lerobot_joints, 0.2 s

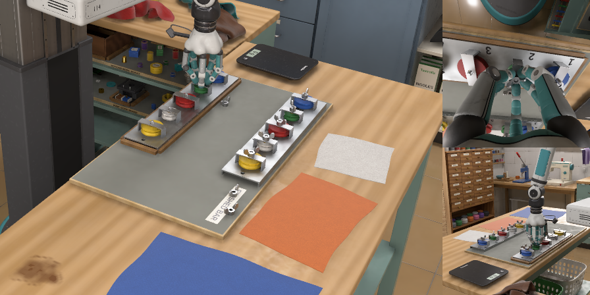R joints -21 29 135 2 15 -32, 386 130 70, -1 0 -100, 61 79 0, 17, tips 0 -16 147, 17 -6 148, 9 13 147, -10 13 147, -30 -10 146. Torso joints 806. Camera 1429 -1388 997, -45 72 -53, 82 57 7
{"j1.pos": -21.3, "j2.pos": 29.2, "j3.pos": 135.5, "j4.pos": 1.5, "j5.pos": 15.4, "j6.pos": -32.2, "grip.pos": 10, "thumb_x.pos": 0.0, "thumb_y.pos": -16.4, "thumb_z.pos": 147.1, "index_x.pos": 17.0, "index_y.pos": -6.3, "index_z.pos": 147.7, "middle_x.pos": 9.3, "middle_y.pos": 13.1, "middle_z.pos": 147.5, "ring_x.pos": -9.7, "ring_y.pos": 13.2, "ring_z.pos": 147.2, "little_x.pos": -30.3, "little_y.pos": -9.9, "little_z.pos": 146.5, "t1.pos": 805.7}

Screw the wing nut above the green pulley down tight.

{"j1.pos": -21.3, "j2.pos": 29.2, "j3.pos": 135.5, "j4.pos": 1.5, "j5.pos": 15.4, "j6.pos": -32.2, "grip.pos": 0, "thumb_x.pos": 0.0, "thumb_y.pos": -9.1, "thumb_z.pos": 142.6, "index_x.pos": 5.4, "index_y.pos": -1.9, "index_z.pos": 140.6, "middle_x.pos": 3.0, "middle_y.pos": 3.9, "middle_z.pos": 140.5, "ring_x.pos": -3.4, "ring_y.pos": 5.0, "ring_z.pos": 140.8, "little_x.pos": -15.7, "little_y.pos": -5.4, "little_z.pos": 142.0, "t1.pos": 805.7}
